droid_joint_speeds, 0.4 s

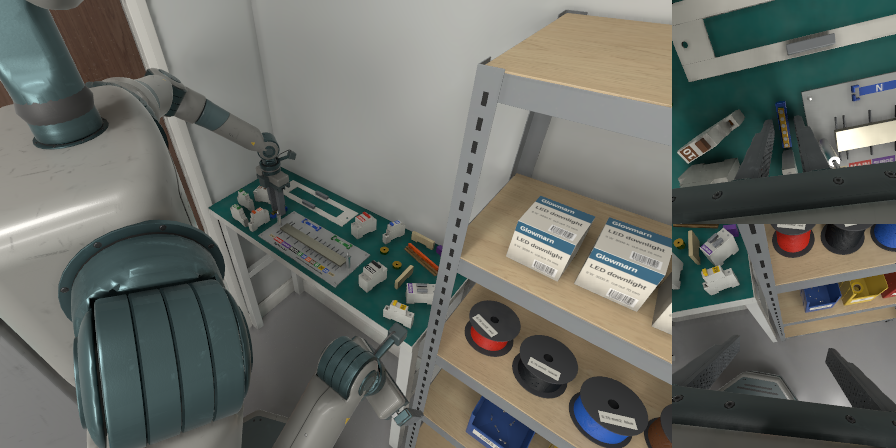R joints -18 9 -17 143 1 -95 20, 373 -161 133, 46 12 -88, 3 -99 -12, 128. L joints 46 73 -89 81 -98 48 -154, 432 627 22, 0 0 -100, 26 -97 0, 30. Torso joints 901. Base. Camera 122 -442 883, 34 67 -66, 87 -49 -5

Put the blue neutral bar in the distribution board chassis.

[0.00, 0.00, 0.00, 0.00, 0.00, 0.00, 0.00, 0.00, -0.01, -0.01, 0.00, -0.02, 0.01, 0.00, -0.01, 0.76, 0.000, 0.000, 0.000, 0.000]
